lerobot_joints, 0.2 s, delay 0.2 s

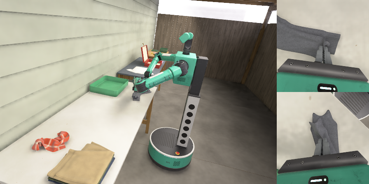R joints 82 37 -119 113 -110 62 -144, 459 -158 36, -1 0 -100, -73 68 1, 3. L joints 61 32 -89 101 64 -81 85, 514 108 35, -1 -1 -100, -24 97 0, 4. Torso joints 718. Base. Camera 76 1769 845, 22 -89 -40, -95 -28 10
{"right_j1.pos": 82.4, "right_j2.pos": 37.0, "right_j3.pos": -119.1, "right_j4.pos": 112.9, "right_j5.pos": -110.4, "right_j6.pos": 62.1, "right_j7.pos": -144.4, "right_grip.pos": 3, "left_j1.pos": 61.2, "left_j2.pos": 32.4, "left_j3.pos": -88.6, "left_j4.pos": 101.5, "left_j5.pos": 63.6, "left_j6.pos": -81.1, "left_j7.pos": 84.7, "left_grip.pos": 3, "t1.pos": 717.9, "forward.pos": 0.0, "left.pos": 0.0, "turn_left.pos": 0.0}

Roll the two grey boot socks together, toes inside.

{"right_j1.pos": 80.9, "right_j2.pos": 37.0, "right_j3.pos": -119.9, "right_j4.pos": 113.5, "right_j5.pos": -112.9, "right_j6.pos": 61.4, "right_j7.pos": -143.0, "right_grip.pos": 0, "left_j1.pos": 60.2, "left_j2.pos": 32.8, "left_j3.pos": -90.2, "left_j4.pos": 102.9, "left_j5.pos": 61.9, "left_j6.pos": -79.8, "left_j7.pos": 86.8, "left_grip.pos": 4, "t1.pos": 718.4, "forward.pos": 0.0, "left.pos": 0.0, "turn_left.pos": 0.0}
